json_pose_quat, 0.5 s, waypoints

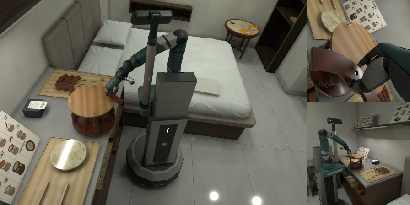R -17 399 1037, 12 4 -99, -33 94 0, 21, tips 14 22 124, 14 71 125, 7 45 63. Base. Camera -1088 397 2048, 68 -19 -71, -16 -98 11
{"arm": {"position": [-0.017, 0.399, 1.037], "rotation": [0.062, -0.167, 0.984, 0.010], "gripper": 0.021, "thumb": [0.014, 0.022, 0.124], "index": [0.014, 0.071, 0.125], "middle": [0.007, 0.045, 0.063]}, "base": [0.000, 0.000, 0.000]}

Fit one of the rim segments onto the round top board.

{"arm": {"position": [-0.017, 0.398, 1.026], "rotation": [0.063, -0.166, 0.984, 0.010], "gripper": 0.005, "thumb": [0.016, 0.052, 0.114], "index": [0.019, 0.042, 0.115]}}
